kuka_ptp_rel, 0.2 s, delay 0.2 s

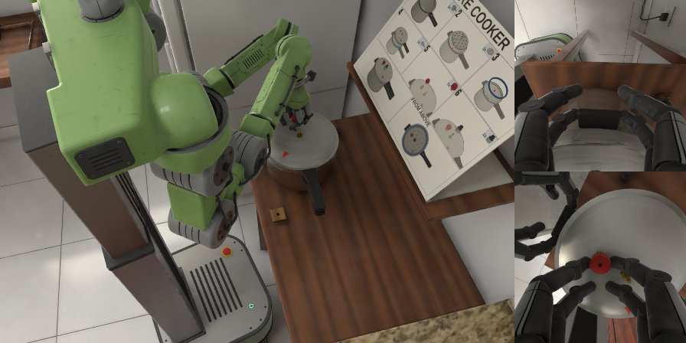R joints -40 -9 85 29 131 132 -120, 424 94 973, 0 0 -100, 38 -93 0, 21, tips 18 -18 147, 18 19 147, -18 14 146, -18 -14 146. L joints 9 -15 58 63 137 145 -73, 465 195 902, -6 -25 -97, 98 -21 0, 43, tips 18 30 147, 18 -30 147, -18 -35 147, -18 34 147. Torso joints 768. Base. Camera 25 -636 1911, 20 54 -82, 91 -42 -5

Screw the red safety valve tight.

R: PTP_REL {A1 -0.44, A2 1.49, A3 -3.02, A4 2.49, A5 -1.20, A6 1.83, A7 13.85}
R: GRIP(2.2)
R: SET_thumb({thumb_x 0.0, thumb_y 2.2, thumb_z -0.4})
R: SET_index({index_x 0.0, index_y -3.7, index_z -2.4})
R: SET_middle({middle_x 0.0, middle_y -1.7, middle_z -0.8})
R: SET_ring({ring_x 0.0, ring_y 1.1, ring_z -0.4})
L: GRIP(43.8)
